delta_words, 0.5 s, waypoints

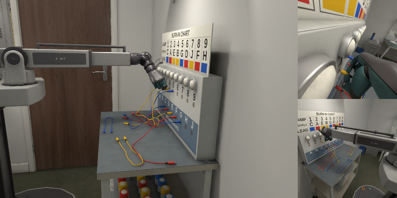R 101 250 1271, 41 91 10, 25 0 -97, 0, tips 17 38 105, 20 57 104, 7 32 70, -7 29 63, -17 31 56. Base. Camera 469, 1 23 97, 100 -2 0

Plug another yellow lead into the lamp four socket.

R right 1 up 2 away 2 tipaway 0t504522483i504481485m500500500r500500500l501500501 B500500500
